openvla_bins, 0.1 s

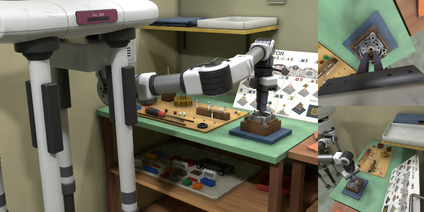R 382 6 1520, 2 97 26, 37 23 -90, 14. Base. Camera 1309, -2 -96 -27

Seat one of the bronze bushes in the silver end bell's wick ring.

128 129 128 128 128 128 0 128 128 128
